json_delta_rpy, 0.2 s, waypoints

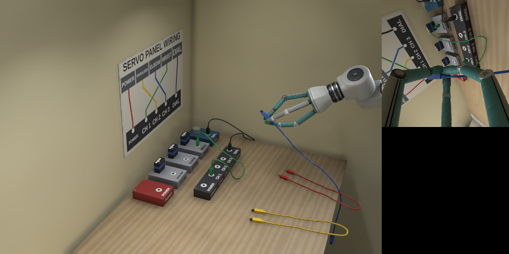R 495 -581 960, 86 5 -51, -32 83 -46, 0, tips 0 -9 200, 4 -1 198, -2 4 199. Base. Camera 459 718 1587, 19 -87 -46, -98 -22 1

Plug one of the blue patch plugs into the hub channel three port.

{"arm": {"position": {"x": -0.2, "y": -11.3, "z": 68.8}, "rotation": {"roll": 0.3, "pitch": -3.3, "yaw": -1.2}, "thumb": {"thumb_x": 0.0, "thumb_y": 4.7, "thumb_z": -1.1}, "index": {"index_x": -9.3, "index_y": -3.4, "index_z": -3.7}, "middle": {"middle_x": 8.3, "middle_y": -7.0, "middle_z": -4.1}}, "base": {"forward": 0.1, "left": 0.1, "turn_left": 0.0}}
